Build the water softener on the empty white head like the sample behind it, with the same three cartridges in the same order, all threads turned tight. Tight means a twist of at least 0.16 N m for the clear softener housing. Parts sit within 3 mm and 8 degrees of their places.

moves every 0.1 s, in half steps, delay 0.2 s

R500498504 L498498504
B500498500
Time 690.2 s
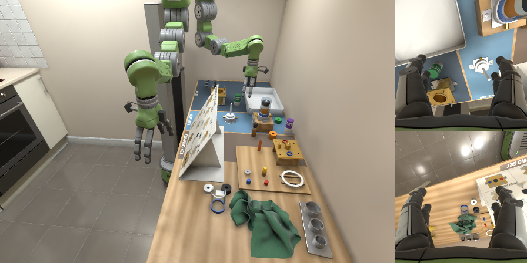C536 R461604378500600500540500592126t518426647i518574647m482574647r482426647e467561452 L573625526500600500460500408126t518574647i518426647m482426647r482574647e533579590

B501492500
B501484499
R496500500 B502475498
B502467498
B503461498
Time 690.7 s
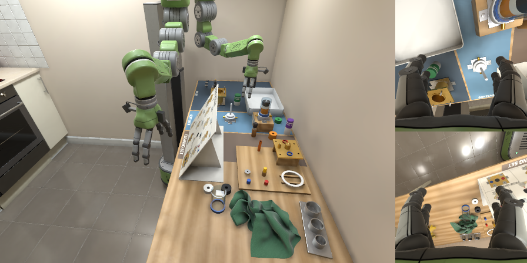C536 R460603375500600500540500592126t518426647i518574647m482574647r482426647e466561449 L572625523500600500460500408126t518574647i518426647m482426647r482574647e532579587

L497500496 B503456498
B503452497
B503448497
B504447497
B504447497
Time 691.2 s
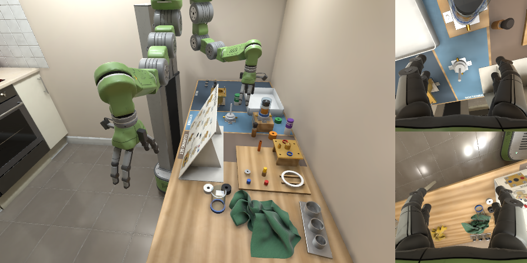C536 R450604353500600500541500591126t518426647i518574647m482574647r482426647e458561430 L564626500500600500459500409126t518574647i518426647m482426647r482574647e525579567

B504448497
B503450497
B503453498
B503459498
B503465498
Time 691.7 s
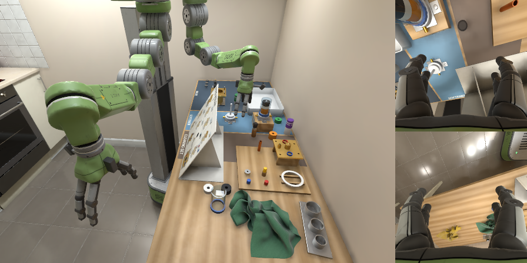C536 R438604327500600500542500591126t518426647i518574647m482574647r482426647e447561404 L554626473500600500458500409126t518574647i518426647m482426647r482574647e516579541

L501498507 B502472498
B501479499
B501488499
hold
hold
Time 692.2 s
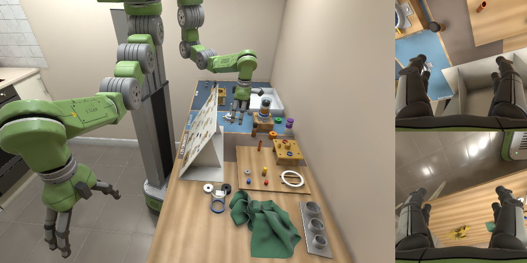C536 R431604312500600500542500591126t518426647i518574647m482574647r482426647e440561388 L548626458500600500458500409126t518574647i518426647m482426647r482574647e510579525

hold
hold
hold
hold
hold
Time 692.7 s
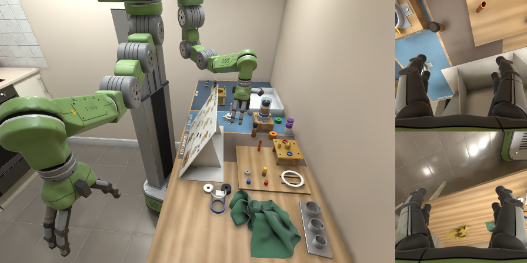C536 R432603313500600500542500591126t518426647i518574647m482574647r482426647e440561387 L548625458500600500458500409126t518574647i518426647m482426647r482574647e510579523

hold
hold
L507494508500494500500t500499500i500501500m500501500r500499500
L518490509500486500500t500493500i500507500m500507500r500493500
L532484511500476500500t500488500i500512500m500512500r500488500
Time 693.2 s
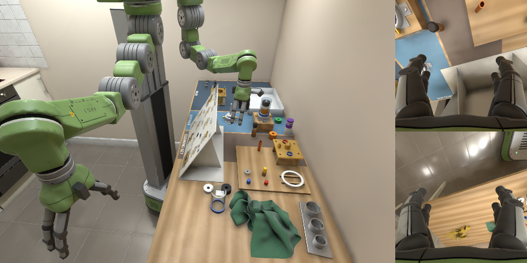C536 R431604313500600500542500591126t518426647i518574647m482574647r482426647e439561387 L548625458500600500458500409126t518574647i518426647m482426647r482574647e510579523

L539480515500468500500t500489500i500511500m500511500r500488500
L547478517498462499500t500491500i500511500m500511500r500489500
L548480515498462499500t500494500i500511500m500511500r500489500
L550480516500462500500t500495500i500511500m500511500r500489500
L550480516500462500500t500495500i500511500m500511500r500489500
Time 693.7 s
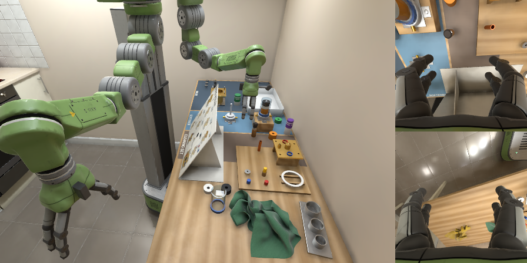C536 R431604313500600500542500591126t518426647i518574647m482574647r482426647e439561387 L558621461500600500483500401103t518560647i518441647m482441647r482559647e514577522

L550482516500460500500t500493500i500511500m500511500r500489500
L550482511500462500500t500492500i500511500m500511500r500489500
L549486509500462500500t500492500i500511500m500511500r500488500
L547490508500462500500t500492500i500512500m500512500r500488500
L547494505498462499500t500491500i500510500m500510500r500495500
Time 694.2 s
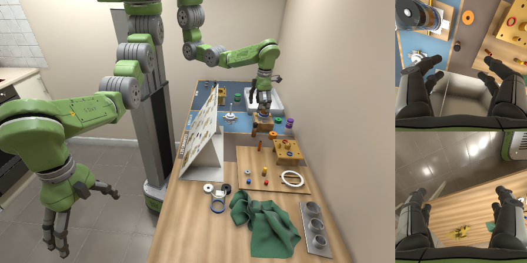C536 R431604313500600500542500591126t518426647i518574647m482574647r482426647e439561387 L571617463499600500518500402076t518550647i518457647m482457647r482542647e521574520

L546498502499462497500t500491500i500505500m500505500r500495500
L543504499501462498500t500490500i500504500m500504500r500496500
L540510495500460500500t500497499i500506499m500506499r500494499
L538518494500462500500t500486497i500524494m500524494r500476494
L536526495500462500500t500496500i500500499m500500499r500499500
